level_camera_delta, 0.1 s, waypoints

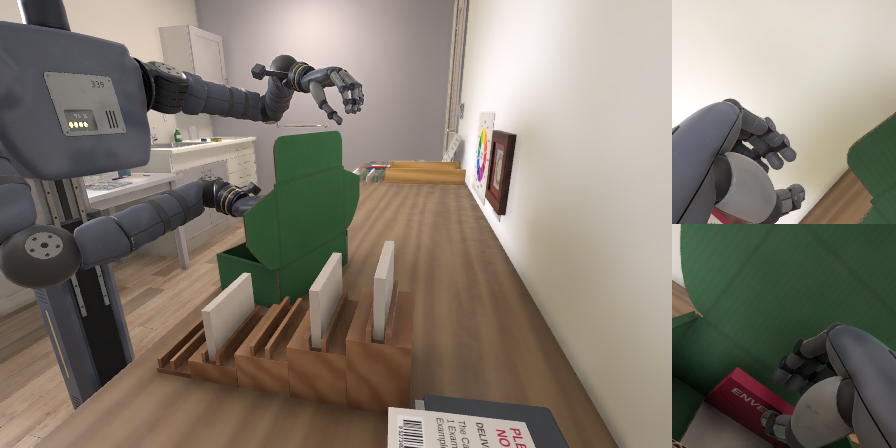R -92 243 635, 54 78 -32, 70 -62 -35, 27, tips 15 26 125, 21 67 126, 4 68 126, -13 68 122, -28 69 109. L 15 -1 744, 42 82 -39, -61 57 55, 22, tips 14 -28 124, 21 -65 126, 4 -65 126, -12 -66 122, -28 -68 109. Camera 327, -1 31 95, 100 2 0

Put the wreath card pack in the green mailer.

R477436470516508519502t500500500i500501500m500501500r500501500l500501500 L500500501500499501500t500500501i500500500m500500500r500500500l500500500
